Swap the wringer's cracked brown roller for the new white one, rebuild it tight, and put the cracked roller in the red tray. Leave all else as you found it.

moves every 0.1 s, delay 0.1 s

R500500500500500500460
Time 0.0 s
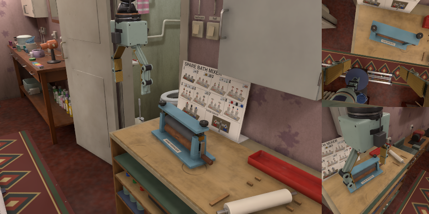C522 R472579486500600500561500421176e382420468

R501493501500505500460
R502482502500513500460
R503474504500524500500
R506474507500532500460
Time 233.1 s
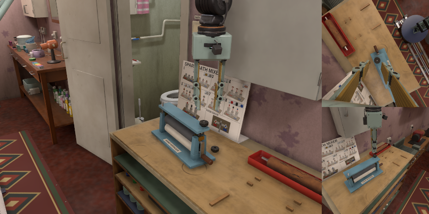C522 R543586472500600501400501491048e462436415

R521507519499461500500
R518517518500460500500
R515524514501460500500
R511528510501461499500
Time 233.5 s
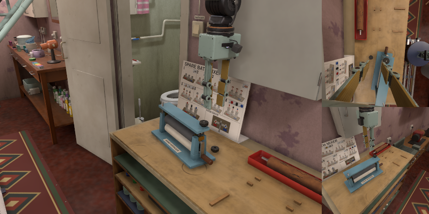C522 R550590478499600499418499443048e468443419

R509530508501461499500
R506531506501460499500
R505532504501460499500
R503531503501461499500
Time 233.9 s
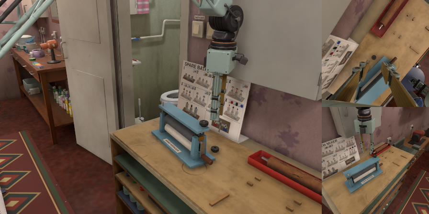C522 R554605482499600500471499404048e476453425

R503531503501461499500
R503531502501460499500
R502531501500460499500
R502531501500462499500
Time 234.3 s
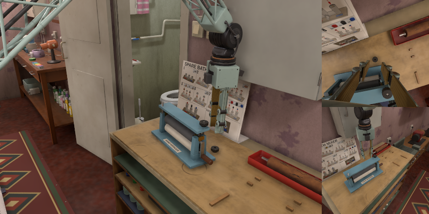C522 R555616482499600500523500403048e479458428

R501533501500464499500
R501529501501472499500
R500525500501481500500
R500515500500490500500
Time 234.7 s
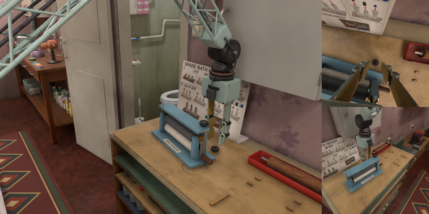C522 R555631483500600500567500426048e485466432

hold
R499500500
hold
hold
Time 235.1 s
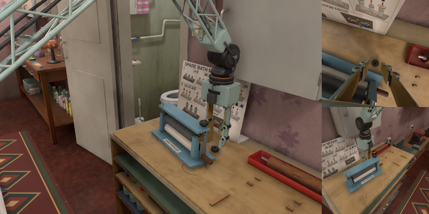C522 R555632483500600500569500428048e485467433

R500503500
R500508501
R500513501
R500515500
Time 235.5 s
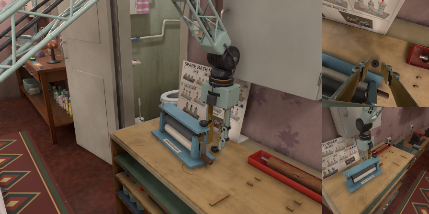C522 R555634483500600500569500428048e486468433

R500513500
R500510500
R500506500
hold
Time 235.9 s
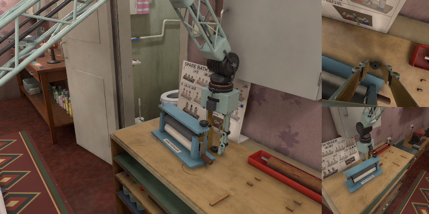C522 R555639483500600500569500427048e487471434

hold
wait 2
R500500500501499500460
R500500500501499500460
R500500500500500500460
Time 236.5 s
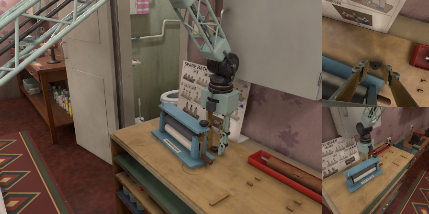C522 R555640483500600500569500428048e488471434

hold
R500500500500500500462
hold
R500499500
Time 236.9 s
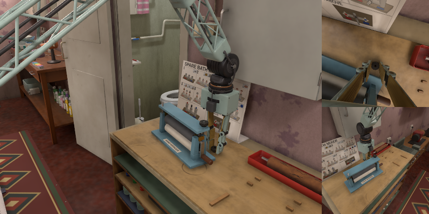C522 R555640483500600500569500428030e488471434

R500493500
R499483500500498500500
R498470500500493500500
R497459500499486500500
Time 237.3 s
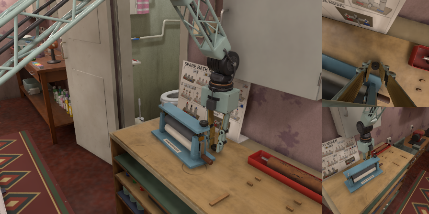C522 R555636483500600501570500429030e486469433

R495453500499476500500
R492453501499468500500
R488455501499464501500
R485456502499463501500
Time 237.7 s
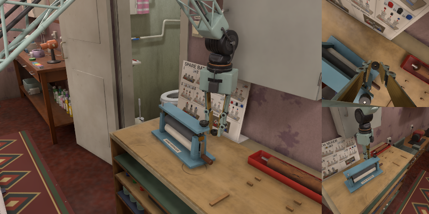C522 R552615483501600501592499462030e476455428

R481457503499463501500
R478458505499463501500
R475461509499463501500
R472463512499463501500
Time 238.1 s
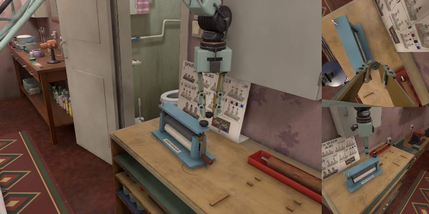C522 R545599484501600501600498509030e468446425

R470467516499463501500
R469470519499463501500
R469475523499463502500
R468479526499463502500
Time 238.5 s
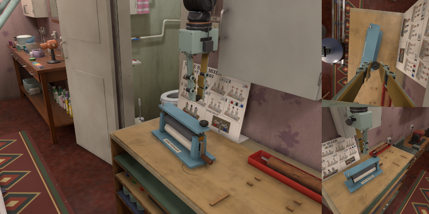C522 R531583492502600500575499566030e454436425

R468483530500463501500
R468485532500463501500
R468488533500464501500
R468493533500464501500
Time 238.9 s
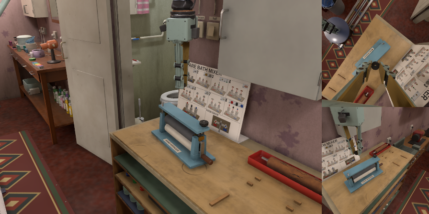C522 R517575505501600499529500596030e445434430

R470500529501466501500
R474508525501470501500
R480519518501476502500
R485528512501481502500
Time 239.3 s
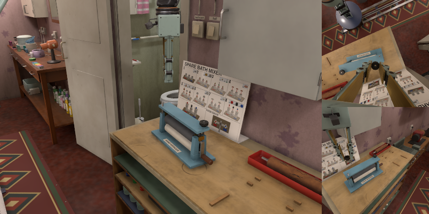C522 R505577516501600499481501598030e440436436

R491529506501486501500
R496524502501491500500
R499513501501495500500
R500504500
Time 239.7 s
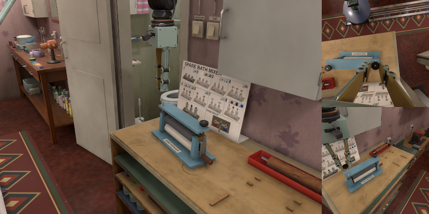C522 R502588519500600499463501593030e442439440

hold
hold
R500508500
R500516500
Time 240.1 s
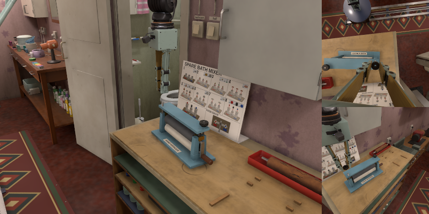C522 R502588519500600500462500593030e442439440

R500521500
R500521499
R500518500
R500515500
